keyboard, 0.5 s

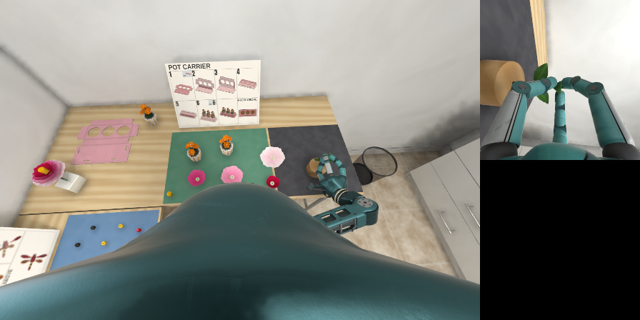R 346 649 338, -1 8 100, 47 -88 8, 14, tips 0 -15 152, 10 6 152, -17 10 153. Base. Camera 778, 0 89 45, 100 0 0

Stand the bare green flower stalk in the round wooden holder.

> f14 x14 middle -2 1 0
